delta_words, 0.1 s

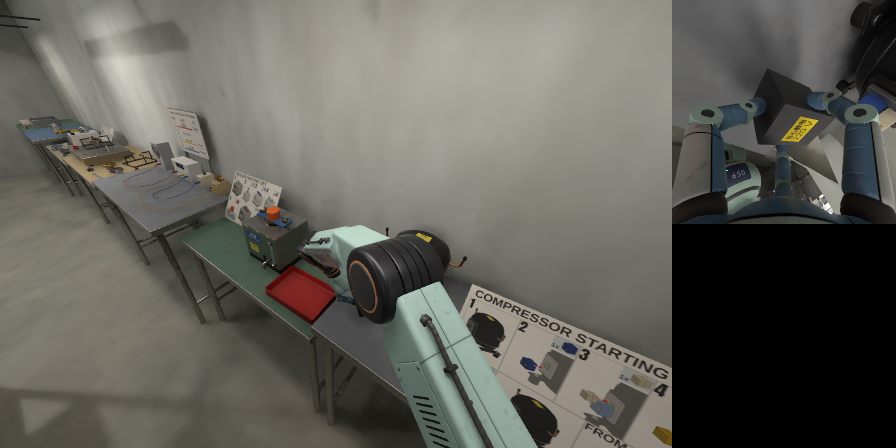R 85 614 507, 57 82 1, 82 -57 1, 56, tips 0 -31 144, 34 18 146, -34 18 146. Base. Camera 699, 0 55 84, 100 0 0

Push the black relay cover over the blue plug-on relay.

R up 2 tipnear 1 ccw 2 close 15t500521491i457482476m543482476 B500500500
